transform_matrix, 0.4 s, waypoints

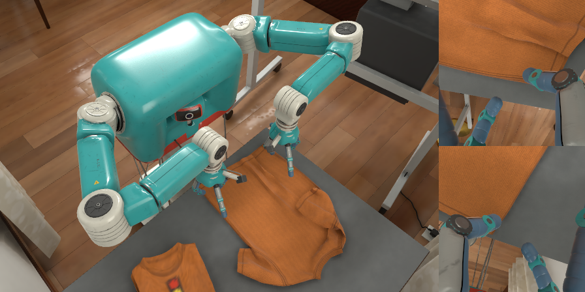R 341 -122 881, 0 0 -100, -34 -94 0, 35, tips 0 -24 123, 94 0 111, 0 24 123, -93 0 112. L 384 123 881, 1 -1 -100, -51 -86 0, 36, tips 0 25 123, 96 0 108, 0 -24 123, -94 0 110. Base. Camera 760 -471 1841, -43 39 -81, 68 74 0
right matrix: 0.941 -0.340 -0.003 0.341 -0.340 -0.941 0.001 -0.122 -0.003 0.000 -1.000 0.881; gripper: 0.035; thumb: 0.000 -0.024 0.123; index: 0.094 0.000 0.111; middle: 0.000 0.024 0.123; ring: -0.093 0.000 0.112
left matrix: 0.861 -0.508 0.007 0.384 -0.508 -0.861 -0.006 0.123 0.009 0.002 -1.000 0.881; gripper: 0.036; thumb: 0.000 0.025 0.123; index: 0.096 0.000 0.108; middle: 0.000 -0.024 0.123; ring: -0.094 0.000 0.110
base: 0.000 0.000 0.000

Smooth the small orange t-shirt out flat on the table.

right matrix: 0.998 -0.070 -0.004 0.295 -0.070 -0.998 0.001 -0.097 -0.004 -0.001 -1.000 0.845; index: 0.097 0.000 0.108; ring: -0.096 0.000 0.108
left matrix: 0.995 -0.101 0.006 0.324 -0.101 -0.995 -0.008 0.144 0.007 0.007 -1.000 0.847; thumb: 0.000 0.024 0.123; index: 0.096 0.000 0.109; ring: -0.097 0.000 0.107
